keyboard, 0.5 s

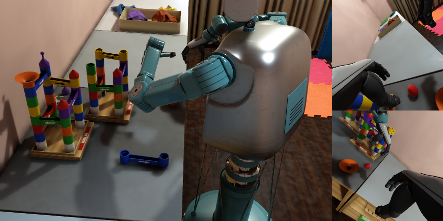R 169 764 1554, 0 100 0, -99 0 16, 57, tips 15 11 124, 21 82 126, 4 83 126. L -48 788 1438, 0 100 0, 38 0 -92, 57, tips 15 -10 124, 21 -83 125, 4 -83 125. Base. Camera 1663, 2 57 82, 100 -4 0

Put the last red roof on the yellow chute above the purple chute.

L> d18 f47 w8 q3
